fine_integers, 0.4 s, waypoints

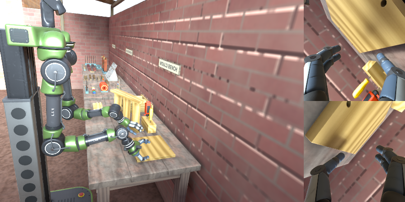R 556 -202 62, 81 30 -50, 17 70 69, 76, tips 0 -33 146, 12 60 147, -12 60 147. L 558 20 91, 81 -29 -50, -17 70 -69, 89, tips 0 65 145, 12 -40 146, -12 -41 146. Base. Camera 190 -1181 745, 34 89 -31, 94 -33 8
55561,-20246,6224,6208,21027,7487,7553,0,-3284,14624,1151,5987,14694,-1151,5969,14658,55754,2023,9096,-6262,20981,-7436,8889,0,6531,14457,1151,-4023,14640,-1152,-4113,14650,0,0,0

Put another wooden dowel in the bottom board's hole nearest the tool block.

55525,-21802,11334,6339,20944,7673,10222,0,-6051,14593,1151,6020,14688,-1151,6002,14652,62014,2502,18311,-5133,20901,-6773,7041,0,6383,14524,1151,-2167,14646,-1152,-2260,14655,-8,72,0
